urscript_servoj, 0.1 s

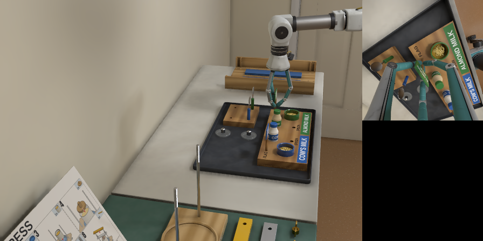R joints 90 72 -90 91 -92 87 73, 513 -419 86, 0 0 -100, -58 81 0, 3, tips 0 -8 199, 5 4 199, -8 5 199. Torso joints 323. Base. Camera 229 1260 836, 34 -83 -44, -93 -36 -3
servoj([1.5629, 1.2628, -1.5644, 1.5911, -1.6027, 1.5140, 1.2789])
rq_move(250)
set_thumb([0.000, -0.008, 0.199])
set_index([0.005, 0.004, 0.199])
set_middle([-0.008, 0.005, 0.199])
set_torso([0.323])
set_base([0.000, 0.000, 0.0000])

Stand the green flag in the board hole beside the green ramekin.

servoj([1.5485, 1.2832, -1.5631, 1.6043, -1.5991, 1.4767, 1.2716])
rq_move(255)
set_thumb([0.000, -0.001, 0.196])
set_index([-0.005, -0.002, 0.194])
set_middle([0.003, -0.002, 0.194])
set_base([0.000, 0.000, 0.0001])
